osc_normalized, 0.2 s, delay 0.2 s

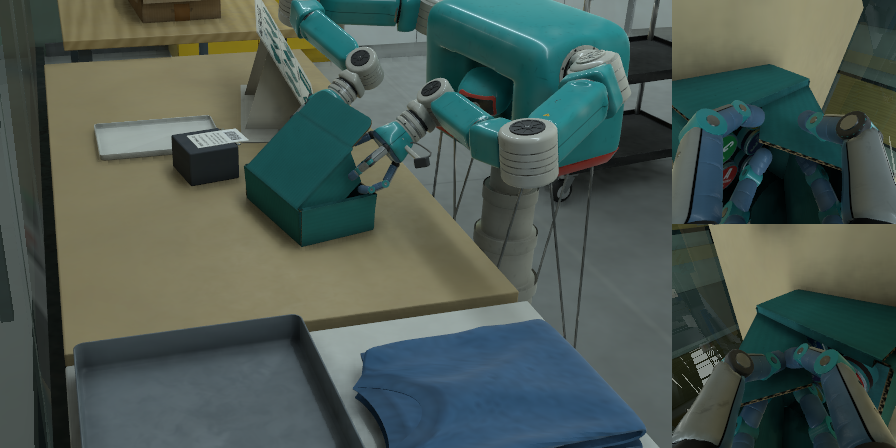R 499 -88 911, 80 13 -58, -43 80 -42, 0, tips 0 -5 121, 8 0 122, 0 8 121, -9 0 121. L 482 124 918, 82 -6 -57, 37 82 43, 35, tips 0 24 123, 30 0 123, 0 -24 123, -24 0 123. Base. Camera 1276 1531 1629, -42 -79 -45, -89 46 2

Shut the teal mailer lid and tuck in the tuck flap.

[0.000, 0.000, 0.000, 0.000, 0.000, 0.000, 1.00, 0.000, 0.000, 0.000, 0.000, 0.000, 0.000, 0.000, 0.000, 0.000, 0.000, 0.000, 0.000, -0.006, 0.227, 0.024, 0.007, 0.142, -0.175, 0.45, 0.000, 0.000, 0.000, 0.000, 0.000, 0.000, 0.000, 0.000, 0.000, -0.007, 0.000, 0.000, 0.000, 0.000, 0.000]
